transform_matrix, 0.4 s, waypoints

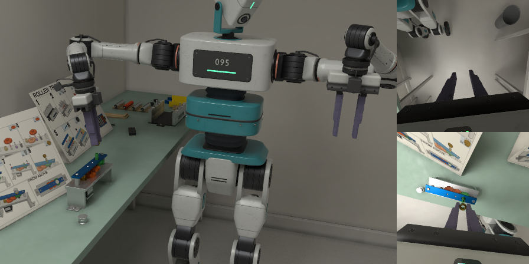R 363 -366 173, -2 17 -98, -99 -14 0, 21. L 405 406 318, -1 0 -100, -4 100 0, 40. Base. Camera 1656 297 719, -92 -22 -33, -25 97 4
right matrix: 0.138 -0.990 -0.024 0.363 -0.975 -0.140 0.175 -0.366 -0.177 -0.001 -0.984 0.173; gripper: 0.021
left matrix: -0.999 -0.044 -0.007 0.405 -0.044 0.999 0.002 0.406 0.007 0.002 -1.000 0.318; gripper: 0.040
base: 0.000 0.000 0.000

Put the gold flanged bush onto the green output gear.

right matrix: 0.137 -0.990 -0.022 0.362 -0.975 -0.139 0.175 -0.368 -0.177 -0.003 -0.984 0.155; gripper: 0.000
